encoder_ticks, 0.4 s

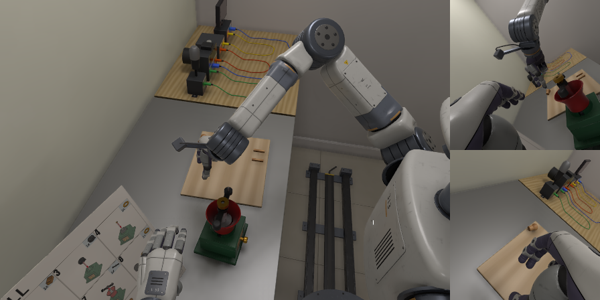R joints 129 20 -126 101 91 -87 141, 572 -144 160, 17 7 -98, 38 -93 0, 42, tips 15 18 124, 24 75 125, 7 75 125, -10 40 66, -22 40 59. L joints 58 52 -38 98 123 -64 -47, 538 150 204, 10 -57 -82, -15 80 -58, 96, tips 15 12 123, 21 -106 124, 4 -106 125, -13 -107 122, -28 -104 102. Torso joints 628. Base. Camera 375 408 835, 17 -67 -72, -97 -24 0
3512,2270,617,3193,3085,1062,3658,42,15,18,124,24,75,125,7,75,125,-10,40,66,-22,40,59,2702,2637,1621,3158,3449,1319,1514,96,15,12,123,21,-106,124,4,-106,125,-13,-107,122,-28,-104,102,628,0,0,2048

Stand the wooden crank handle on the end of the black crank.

3441,2556,632,3311,2798,1206,3483,42,15,18,124,24,75,126,7,75,125,-10,40,66,-22,40,59,2705,2638,1621,3158,3450,1317,1516,96,15,12,123,21,-106,124,4,-106,125,-13,-107,122,-28,-104,102,626,0,0,2048
